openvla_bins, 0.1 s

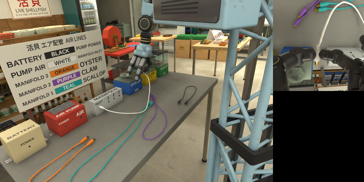R 33 -104 1062, -9 91 40, -59 27 -76, 5, tips 0 -17 156, 30 95 176, 0 11 159, -30 98 175. Base. Camera 517, -8 -91 -41

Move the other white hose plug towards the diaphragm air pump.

115 131 112 128 117 123 0 128 128 128 128 128 128 128 128 128 128 128 128 128 128 128
